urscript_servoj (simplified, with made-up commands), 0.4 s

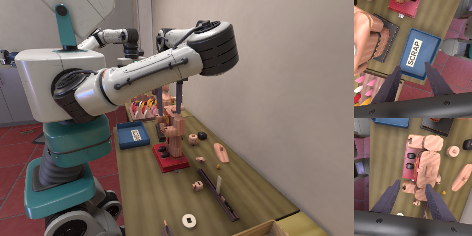R joints 117 40 -95 119 -66 91 2, 352 -139 249, 0 -1 -100, 97 -24 0, 61. L joints 119 44 -94 124 -63 92 4, 328 150 255, 0 0 -100, -97 -24 0, 57. Torso joints 336. Base. Camera -1 -704 518, 52 75 -41, 83 -56 1
right: servoj([2.0485, 0.7056, -1.6598, 2.0825, -1.1493, 1.5962, 0.0317])
right: rq_move(134)
left: servoj([2.0848, 0.7636, -1.6439, 2.1670, -1.1077, 1.6020, 0.0668])
left: rq_move(142)
set_torso([0.336])
set_base([0.000, 0.000, 0.0000])

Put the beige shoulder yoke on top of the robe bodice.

right: servoj([2.0167, 0.6770, -1.7011, 1.8073, -1.2027, 1.6440, -0.1132])
right: rq_move(121)
left: servoj([2.0819, 0.7648, -1.6464, 2.1707, -1.1120, 1.5985, 0.0681])
set_torso([0.338])
set_base([0.000, 0.000, 0.0001])
